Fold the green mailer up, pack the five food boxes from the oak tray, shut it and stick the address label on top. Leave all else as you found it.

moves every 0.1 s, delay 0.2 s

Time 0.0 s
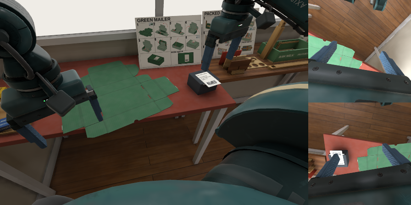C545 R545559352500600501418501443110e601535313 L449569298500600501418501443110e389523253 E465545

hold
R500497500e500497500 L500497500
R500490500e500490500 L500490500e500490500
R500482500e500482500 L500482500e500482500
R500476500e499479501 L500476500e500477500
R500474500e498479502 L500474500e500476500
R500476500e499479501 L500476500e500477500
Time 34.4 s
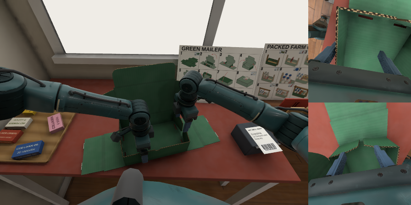C544 R525624347499600503528503404071e586577302 L483632323500600501477499597100e419544304 E492544

L480477500499483500500e479482492
L473491498499475499500
L469499498499471499500
L467502498499470499500
L467503499499470500500
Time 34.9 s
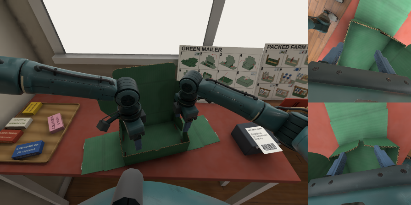C544 R525624347499600503528503404071e586577302 L476615322501600501454500589080e409532301 E492544

L466504499499470500500
L463505500499471499500e472499482
L460507501499471498500e469498478
L459508501499471498500
L459511501499470499500
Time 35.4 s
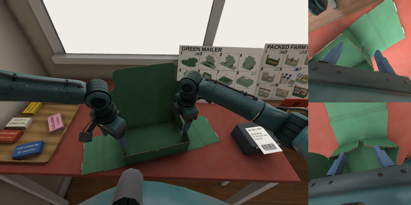C544 R525624347499600503528503404071e586577302 L458616321502600501415501553080e393532293 E492544

L461515501499471499500
L464520502499472499500
L471532502499473499500
L477544502498476499500e494520495
L486546502499483499500e501521501
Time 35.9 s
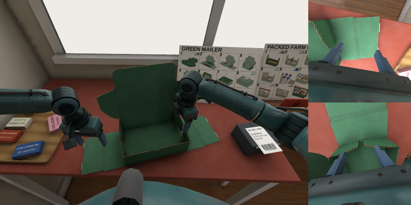C544 R525624347500600503528503404071e586577302 L439620321505600502400505508080e379535281 E492544

L493540502500490500500e504519504
L498527501e504512504
L499515502
L500508502
L500507502
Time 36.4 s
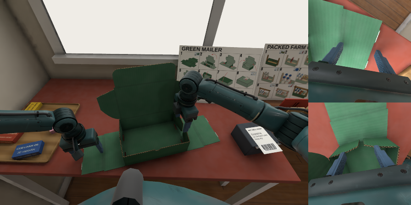C544 R525624347500600503528503404071e586577302 L430641321506600502403506476080e379544281 E492544

hold
L500504502
hold
hold
L504503503
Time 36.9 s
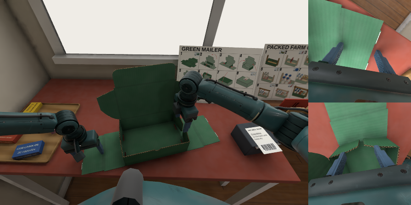C544 R525624347500600503528503404071e585577303 L430643321505600502403505476080e380545281 E492544

L507503505
L510502506
L511502506500501498500
L509501504
L505500503
L505498503499501501500
